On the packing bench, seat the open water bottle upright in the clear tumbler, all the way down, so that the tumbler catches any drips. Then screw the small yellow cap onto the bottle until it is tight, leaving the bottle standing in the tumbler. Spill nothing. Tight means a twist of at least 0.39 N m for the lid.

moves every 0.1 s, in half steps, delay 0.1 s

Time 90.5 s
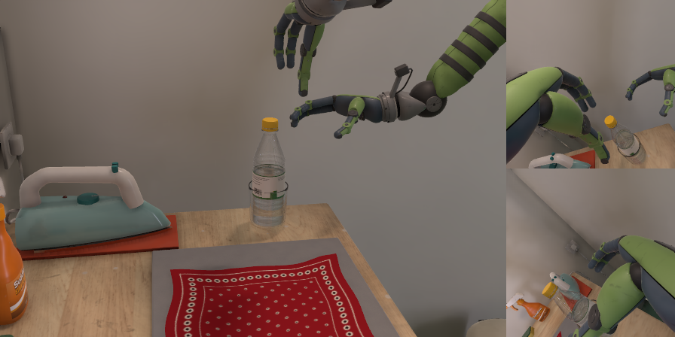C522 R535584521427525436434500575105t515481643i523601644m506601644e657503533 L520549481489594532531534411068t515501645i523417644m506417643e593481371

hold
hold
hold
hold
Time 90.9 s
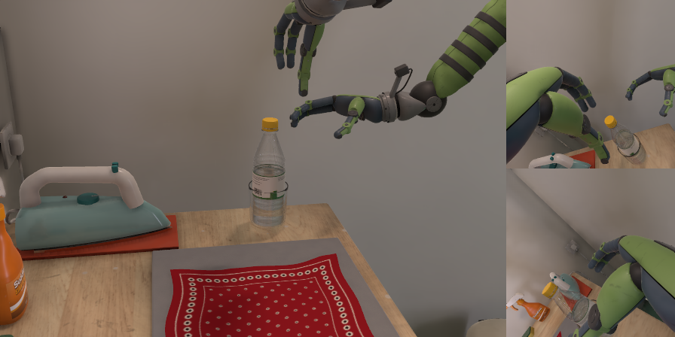C522 R535584521427525436434500575105t515481643i523601644m506601644e657503533 L520549481489594532531534411068t515501645i523417644m506417643e593481371

done
